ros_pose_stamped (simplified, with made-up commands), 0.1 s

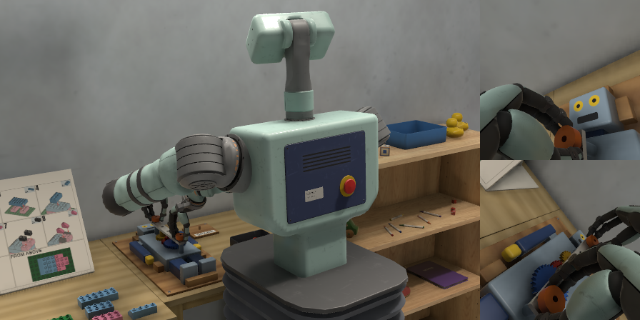R 396 112 101, 0 0 -100, 100 10 0, 32, tips 12 17 105, 20 62 105, 6 62 106. L 561 102 101, 0 0 -100, -88 -47 0, 20, tips 13 -23 104, 20 -55 105, 5 -56 105. Base. Camera -1024 862 754, 80 -54 -27, -56 -83 -2
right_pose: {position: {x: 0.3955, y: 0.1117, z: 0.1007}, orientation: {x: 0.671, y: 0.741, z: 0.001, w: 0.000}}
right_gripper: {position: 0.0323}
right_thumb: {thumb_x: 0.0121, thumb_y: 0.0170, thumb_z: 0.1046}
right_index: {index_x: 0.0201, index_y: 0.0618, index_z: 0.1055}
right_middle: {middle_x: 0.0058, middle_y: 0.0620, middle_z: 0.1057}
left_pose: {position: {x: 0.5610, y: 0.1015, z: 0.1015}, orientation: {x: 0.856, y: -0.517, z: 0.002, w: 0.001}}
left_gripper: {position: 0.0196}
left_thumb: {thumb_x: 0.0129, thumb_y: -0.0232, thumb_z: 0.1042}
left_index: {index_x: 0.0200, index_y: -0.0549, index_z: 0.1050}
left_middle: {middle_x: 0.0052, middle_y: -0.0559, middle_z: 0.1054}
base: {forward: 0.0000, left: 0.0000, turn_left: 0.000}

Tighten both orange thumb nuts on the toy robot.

right_pose: {position: {x: 0.3949, y: 0.1117, z: 0.1010}, orientation: {x: 0.638, y: 0.770, z: 0.000, w: 0.000}}
right_gripper: {position: 0.0322}
right_thumb: {thumb_x: 0.0124, thumb_y: 0.0172, thumb_z: 0.1047}
right_index: {index_x: 0.0196, index_y: 0.0616, index_z: 0.1055}
right_middle: {middle_x: 0.0058, middle_y: 0.0613, middle_z: 0.1057}
left_pose: {position: {x: 0.5604, y: 0.1020, z: 0.1015}, orientation: {x: 0.833, y: -0.554, z: 0.002, w: 0.002}}
left_gripper: {position: 0.0049}
left_thumb: {thumb_x: 0.0139, thumb_y: -0.0387, thumb_z: 0.0997}
left_index: {index_x: 0.0190, index_y: -0.0478, index_z: 0.1033}
left_middle: {middle_x: 0.0049, middle_y: -0.0469, middle_z: 0.1020}
base: {forward: 0.0002, left: 0.0000, turn_left: 0.000}
